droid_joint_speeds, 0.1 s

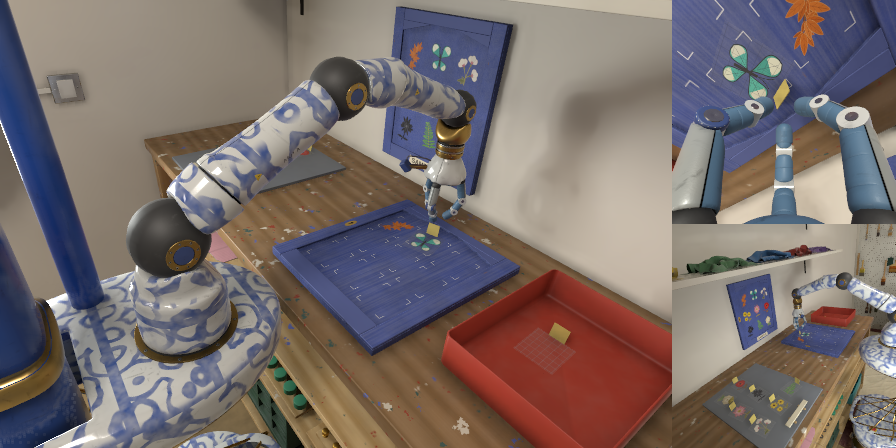R joints -2 54 1 57 0 69 -16, 669 25 76, 0 1 -100, 95 31 1, 24, tips 0 -20 147, 17 10 146, -17 10 146. Torso joints 495. Base. Camera -58 -546 593, 51 68 -53, 81 -58 3

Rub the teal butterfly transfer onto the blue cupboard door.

[0.00, 0.07, 0.00, 0.07, 0.00, -0.15, 0.00, 0.83, 0.000, 0.000, 0.000, 0.000, 0.000, 0.000, 0.000, 0.000, 0.000, 0.000, 0.000, 0.000, 0.00]
